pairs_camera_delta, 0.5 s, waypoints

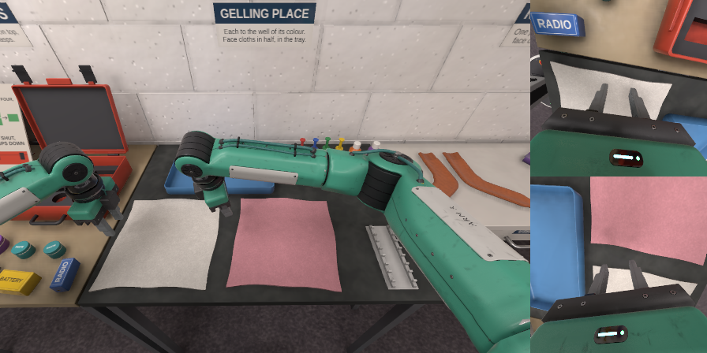R -105 76 640, 14 57 81, 29 76 -58, 39. L -394 123 623, 0 71 70, -1 -70 71, 40. Base. Head 0 44. Camera 1386, 0 -72 -70

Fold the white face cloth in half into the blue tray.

R: position x=-62 y=+35 z=-25 rotation rx=-8.7 ry=+4.3 rz=+16.3 | L: position x=+0 y=+0 z=+0 | head pan=+0.1 tilt=+0.0
